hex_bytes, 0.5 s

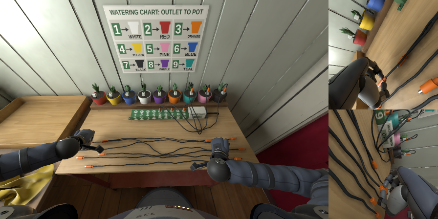R 295 557 224, 64 76 11, -1 -13 99, 0, tips 18 38 106, 18 61 107, 7 44 64, -10 41 57, -22 41 52. L -411 572 268, -37 93 1, 2 2 -100, 2, tips 17 -34 106, 18 -58 108, 7 -45 62, -10 -43 56, -22 -42 51. Base. Head 0 48. Camera 592, 0 74 67, 100 0 0

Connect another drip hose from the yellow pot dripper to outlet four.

9B44FE6776196D09ACFFF8098217FE8047E280B80080080080180D7FC8008008008098097CD7FD850802FFF800800800800800800800800800800800800800800800800800800800800
